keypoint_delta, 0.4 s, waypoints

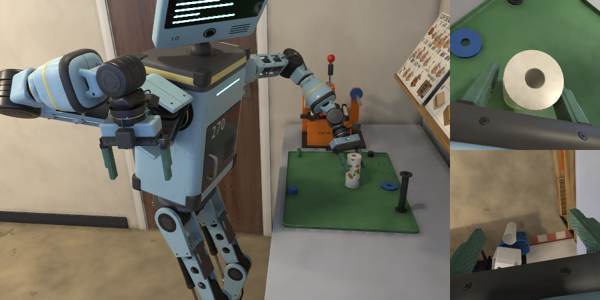R -205 393 745, 1 100 1, 99 -1 -16, 110. L 452 757 1384, 23 71 -66, -94 -1 -34, 66. Base. Camera 1627, -3 43 90, 100 7 0

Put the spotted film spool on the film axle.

R500500500501500500501500500 L500499500524502510475501491 B499500500
